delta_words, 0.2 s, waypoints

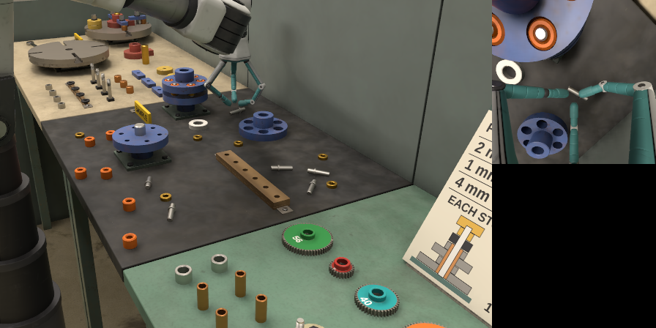R -25 517 1372, 0 100 0, 83 0 56, 21, tips 0 -17 167, 14 8 167, -14 9 167. Base. Camera 524, 0 44 90, 100 -1 0

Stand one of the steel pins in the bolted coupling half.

R left 8 down 28 near 7 ccw 1 open 1t500500500i500500500m501500499 B500500500
